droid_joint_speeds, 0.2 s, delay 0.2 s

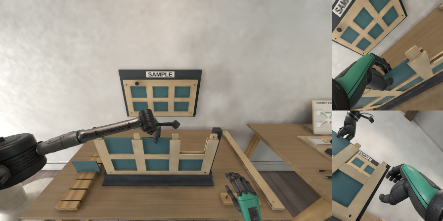R joints -34 26 -3 99 20 49 -1, 378 -277 973, 96 12 -26, 25 7 97, 51, tips 15 13 125, 21 80 125, 4 80 125, -13 80 122, -27 82 109. L joints 77 33 -82 102 42 -77 68, 529 50 1086, 4 3 -100, -100 5 -4, 17, tips 15 -31 124, 24 -62 125, 7 -63 126, -10 -41 62, -21 -40 56. Torso joints 405. Base. Head 0 28. Camera 96 0 1491, 88 0 -48, 0 -100 0

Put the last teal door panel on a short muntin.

[0.00, 0.00, 0.00, 0.00, 0.00, 0.00, 0.00, 0.46, 0.000, 0.000, 0.000, 0.000, 0.000, 0.000, 0.000, 0.000, 0.000, 0.000, 0.000, 0.000, 0.000, 0.000, 0.000, 0.15, 0.09, 0.19, 0.05, 0.22, -0.18, -0.14, 0.73, 0.000, 0.021, 0.000, 0.000, -0.025, 0.000, -0.005, -0.025, -0.005, 0.000, -0.002, 0.007, 0.000, 0.000, 0.000, 0.000, 0.000, 0.000, 0.00, 0.00, 0.00]
